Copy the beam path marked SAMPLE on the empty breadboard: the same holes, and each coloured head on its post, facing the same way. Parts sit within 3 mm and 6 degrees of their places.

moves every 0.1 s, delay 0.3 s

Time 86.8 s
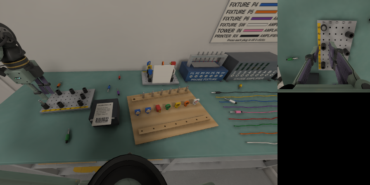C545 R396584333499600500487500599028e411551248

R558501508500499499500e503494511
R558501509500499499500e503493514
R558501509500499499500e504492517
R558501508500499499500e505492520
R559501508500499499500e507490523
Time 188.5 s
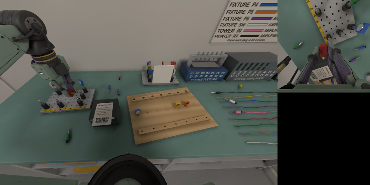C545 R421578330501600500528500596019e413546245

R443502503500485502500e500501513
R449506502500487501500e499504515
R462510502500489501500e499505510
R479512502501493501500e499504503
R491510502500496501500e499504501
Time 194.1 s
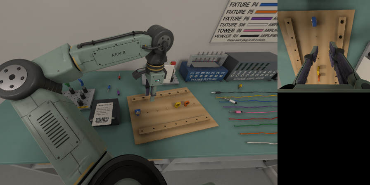C545 R519588332499600500481500598031e436542301

R548511500e542512530
R535513501
R521512501
R509510500
hold
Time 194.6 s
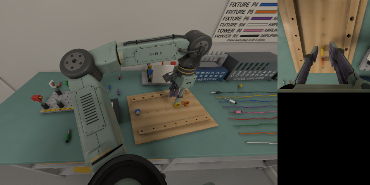C545 R547592333500600500479500598031e459545320

R500501501500500500500
hold
hold
R500504500
R500508500
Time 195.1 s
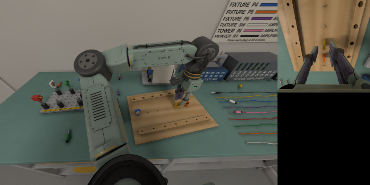C545 R553596333500600500479500598031e464546323

R500515500
R500519500
R500517501
R500511501e498502500
R500505500
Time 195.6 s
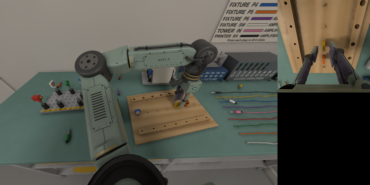C545 R553599333500600500479500598031e464548324

hold
hold
hold
R500500500500500500469
hold
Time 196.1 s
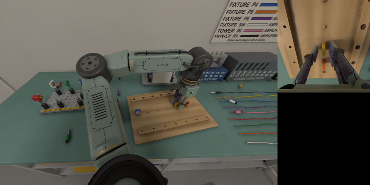C545 R553604333500600500479500598031e464550324

hold
hold
hold
hold
hold
hold
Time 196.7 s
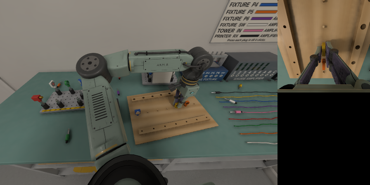C545 R553604333500600500479500598008e464550324

hold
hold
R500497500
R500491500
R499484500500497500500
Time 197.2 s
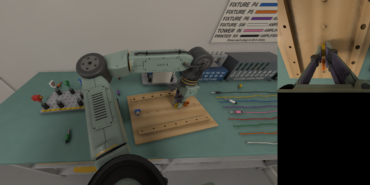C545 R553604333500600500479500598007e464550324

R497480500500491500500
R493477501500485500500
R486475502500482500500e489483487
R480476502500480500500e485490488
R474481503500480500500e480503491
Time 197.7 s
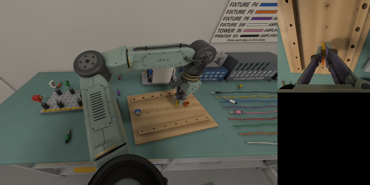C545 R553597333500600500471500596007e464547323

R470486504499479500500
R469490503499480500500
R468492503500480501500
R467495504500480501500
R467497504500479500500
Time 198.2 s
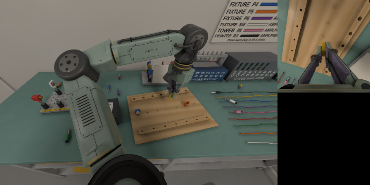C545 R540587335501600500439500579007e455544317

R467497504500479500500e475496477
R467497503500480500500e477495476
R467497504499480501500e479496477
R466497504499480501500e480497477
R467497504500480500500e482497476
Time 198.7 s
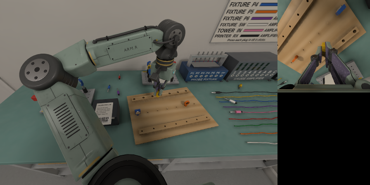C545 R523584337501600501415500552007e441542307

R467497503500480500500e482497475
R467497503500480500500
R467497504500479501500
R467497504500479501500
R466497504500479500500
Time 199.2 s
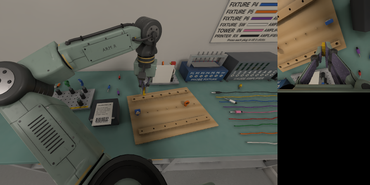C545 R506583338501600500402501518007e431541294

R466497504500480500500e489497476
R467498504500480500500e491495477
R467497504500480501500
R467497504500480501500
R467497503500479500500
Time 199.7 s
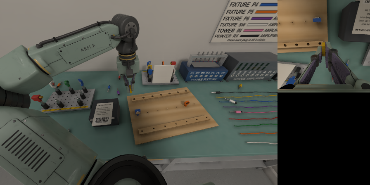C545 R489582340500600500402500482007e424540282

R467497503500479500500
R466497504500480500500e497495481
R466497504500480501500
R467497504500480501500
R467497504500479501500e495503490
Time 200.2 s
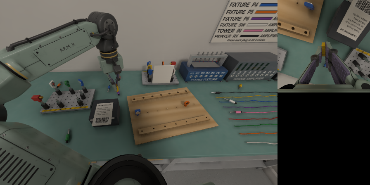C545 R472580342501600500415501447007e420540272

R467497504500480500500e492511494
R467497503500480500500e494509494
R467498503500479500500e497502492
R467498504500479501500e500497491
R467497504500480501500e500497493
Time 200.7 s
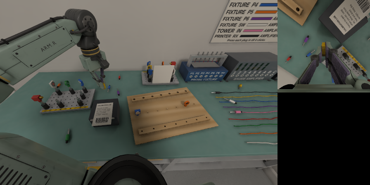C545 R454579344501600500439501421007e418540265

R467497504500480501500e501497494
R466498504500480500500e501496494
R467499504500480500500
R468501503500480501500
R470503503500481501500
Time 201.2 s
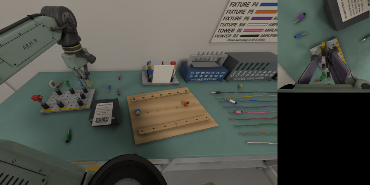C545 R437577346500600500473500404007e417540262

R473506503501483501500
R481508502501487500500
R489508501500491500500
R496505501500495500500
hold
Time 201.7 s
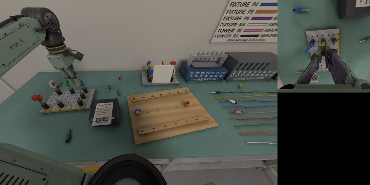C545 R422579348500600500506500400007e417539260

R500501500
hold
hold
R500505500
R500511499e499501497
R500512499
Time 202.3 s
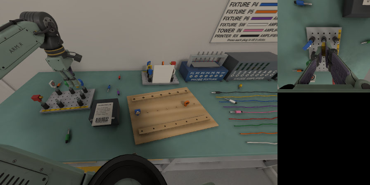C545 R420581348500600500512500401007e416541260

R500508499
R500506500
R500506500
R500507500
R500508500
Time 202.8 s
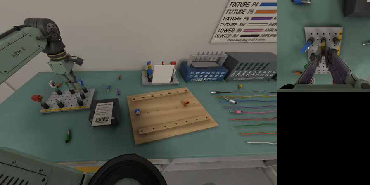C545 R420585348500600500512500401007e416541259

R500505500
R500502500
hold
hold
R500501500500500500521
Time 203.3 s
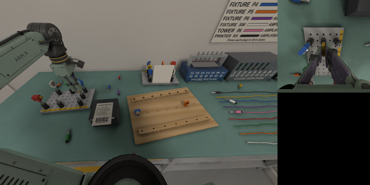C545 R420588348500600500512500401007e415543259

hold
hold
hold
hold
hold
R500497500
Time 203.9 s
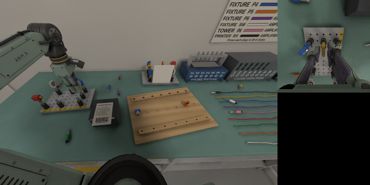C545 R420588348500600500512500401024e415543259

R500491500
R503482499
R509474497500500499500
R523475493500499497500e505487496
R540486487500498495500e503490489
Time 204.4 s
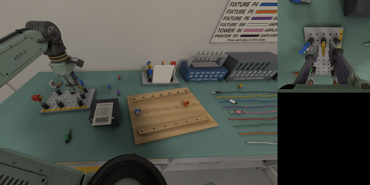C545 R420586348500600500512500401028e415543259

R552498483501498494500e497503488
R555505481501498493500e492515491
R555507481501498493500
R555507481500499493500
R556507481500499492500
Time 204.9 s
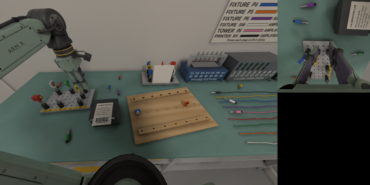C545 R438578342507600502514501401028e416539256

R556508481501498492500
R557508481501498492500e494515503
R556507481501498492500e494517508
R556508482501498492500e497510509
R557509481501498493500e500502507
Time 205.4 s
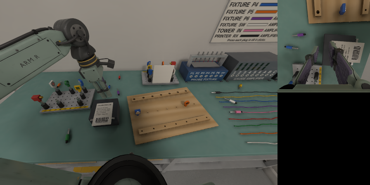C545 R466582332518598504517501401028e414543252

R551512483501499493500e501501507
R542518485501499493500
R528520491500499494500
R514518496500499496500
R505512499
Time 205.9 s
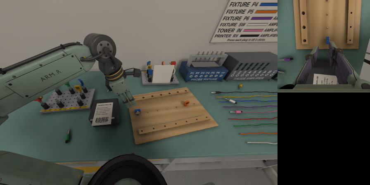C545 R494587323529595507520501402028e413546256

hold
R500501500
hold
hold
R500504500
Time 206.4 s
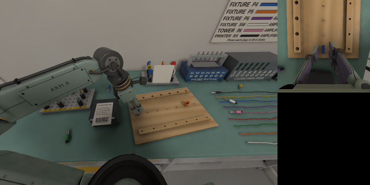C545 R499594321533594507521500402028e412549257

R500509500
R500517500
R500522500
R500519500
R500512500
R499506500
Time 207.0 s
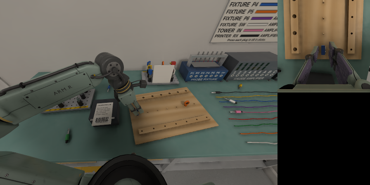C545 R499599321533594507521500402028e412551257

R499502500
hold
hold
R500500500500500500472
hold
hold
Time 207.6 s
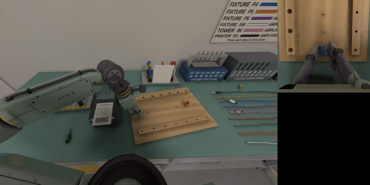C545 R499603321533594507521500402028e411553257

hold
hold
hold
hold
hold
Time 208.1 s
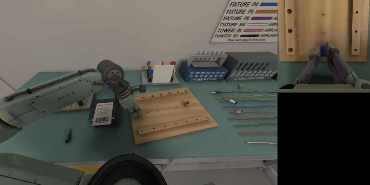C545 R499603321533594507521500402013e411553257

R500497500
R500491500
R500486500500503500500
R500483500500509500500
R499480500500515500500
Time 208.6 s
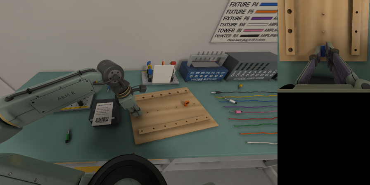C545 R499603321533594507521500402012e411553257

R496477501500518500500
R493476501500519500500e502502514
R491476501500520500500e502502514
R488477502500521500500e503502515
R485480503499520500500
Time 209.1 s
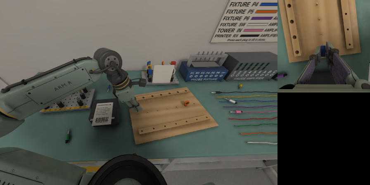C545 R498593321534594501503500400012e411554261

R481483504499520500500
R479486504500521500500
R477490505500520501500
R475492505500520501500e503495505
R474494505500521501500e504484498
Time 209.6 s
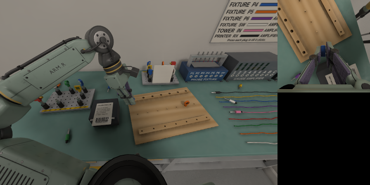C545 R491582322533594489467500406012e412556268

R475496505500520501500e504481495
R475497505500520500500e503486496
R474498505500520500500e503489498
R473499505500521501500e503490499
R473499505500521501500e504488500
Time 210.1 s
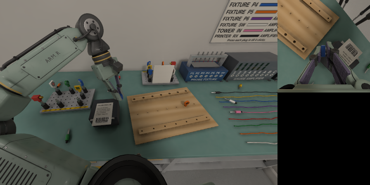C545 R478578325526594478435500424012e413553270

R474499506500520501500e504489500
R474498506501520500500e506483497
R474499505501521500500e509476494
R473498505500521501500e510474493
R473498505500520501500e511476495
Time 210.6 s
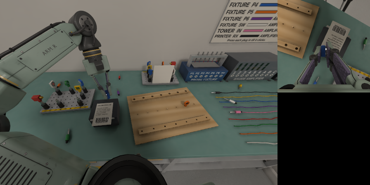C545 R465578328517594470412500452012e415548270

R473498506500520500500e510479496
R474499506501521500500e509482496
R474499505501521501500e507486496
R474499505501521501500e506489498
R474499505500520500500e505492499
